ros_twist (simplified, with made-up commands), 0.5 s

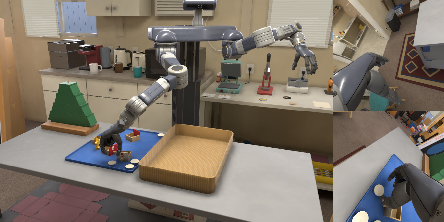R 486 -593 67, 0 0 -100, -53 -85 0, 29, tips 15 16 124, 15 77 125, 6 44 74, -10 40 66, -22 39 60. L 366 472 336, 0 0 -100, -100 0 0, 96, tips 15 12 123, 21 -106 124, 4 -106 125, -13 -107 122, -28 -104 102. Base. Camera 1631 -737 629, -90 31 -32, 32 95 0

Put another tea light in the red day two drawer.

right_twist: {linear: {x: 0.004, y: -0.002, z: -0.054}, angular: {x: 0.00, y: 0.00, z: 0.00}}
right_gripper: {position: 0.029}
right_thumb: {thumb_x: 0.000, thumb_y: 0.000, thumb_z: 0.000}
right_index: {index_x: 0.000, index_y: 0.000, index_z: 0.000}
right_middle: {middle_x: 0.000, middle_y: 0.000, middle_z: 0.000}
right_ring: {ring_x: 0.000, ring_y: 0.000, ring_z: 0.000}
right_little: {little_x: 0.000, little_y: 0.000, little_z: 0.000}
left_twist: {linear: {x: 0.000, y: 0.000, z: 0.000}, angular: {x: 0.00, y: 0.00, z: 0.00}}
left_gripper: {position: 0.096}
left_thumb: {thumb_x: 0.000, thumb_y: 0.000, thumb_z: 0.000}
left_index: {index_x: 0.000, index_y: 0.000, index_z: 0.000}
left_middle: {middle_x: 0.000, middle_y: 0.000, middle_z: 0.000}
left_ring: {ring_x: 0.000, ring_y: 0.000, ring_z: 0.000}
left_little: {little_x: 0.000, little_y: 0.000, little_z: 0.000}
cmd_vel: {linear: {x: 0.000, y: 0.000}, angular: {z: 0.000}}
